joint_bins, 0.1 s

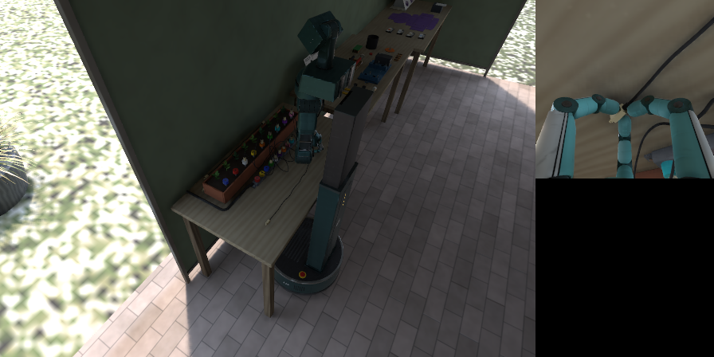R joints 62 -2 100 -41 -95 -87, 160 -303 826, 4 -10 -99, 92 40 0, 14, tips 0 -18 137, 12 7 135, -13 8 136. Torso joints 762. Base. Camera -397 1081 2154, 37 -57 -73, -85 -53 -1

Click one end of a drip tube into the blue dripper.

128 128 134 127 123 124 0 128 129 128 127 128 128 129 128 128 128 128 128 128
